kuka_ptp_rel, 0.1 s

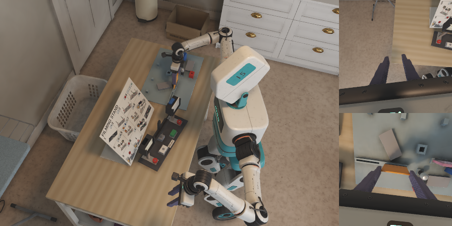R joints 96 102 -99 119 -93 88 40, 298 -478 100, 0 0 -100, -39 -92 0, 85. L joints 135 80 -95 102 -79 102 13, 429 428 381, 43 -8 -90, -20 -98 -1, 39. Torso joints 335. Base. Camera 507 923 1780, -7 -56 -83, -100 10 2

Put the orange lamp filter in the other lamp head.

R: PTP_REL {A1 0.81, A2 -1.93, A3 1.94, A4 1.11, A5 1.55, A6 2.33, A7 3.02}
R: GRIP(76.0)
